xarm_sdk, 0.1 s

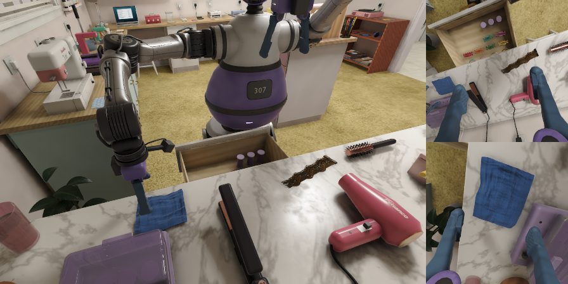R 585 -487 268, 0 0 -100, 100 5 0, 100. L 439 -72 537, 0 0 -100, 0 100 0, 100. Camera 971 -383 694, -78 16 -61, 23 97 -3
right.set_servo_cartesian([585.0, -486.5, 267.6, -179.9, 0.0, 92.9])
right.set_gripper_position(850)
left.set_servo_cartesian([439.4, -72.5, 537.2, -180.0, 0.0, -179.9])
left.set_gripper_position(850)

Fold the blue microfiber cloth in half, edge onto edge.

right.set_servo_cartesian([586.0, -480.2, 254.1, -179.9, 0.0, 91.9])
right.set_gripper_position(705)
